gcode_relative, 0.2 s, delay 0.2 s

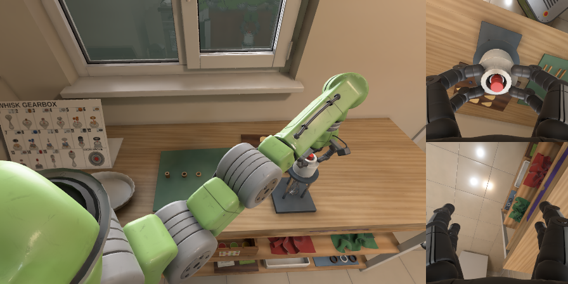R 473 -426 185, 0 0 -100, 64 77 0, 126, tips 18 -74 147, 18 74 147, -18 74 147, -18 -74 147. L 613 -37 224, 0 0 -100, -72 69 0, 36, tips 19 26 131, 18 -26 130, -18 -27 130, -18 26 130. Base. Head 28 46. Camera 105 36 733, 61 33 -72, 47 -88 0

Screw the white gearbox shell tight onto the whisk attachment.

T2 G91 G1 X0.0 Y0.0 Z0.0 A0.0 B0.0 C0.2 S37.0
T2 M100 (thumb) -1.0 -0.4 -0.1
T2 M100 (index) 0.0 -0.1 1.6
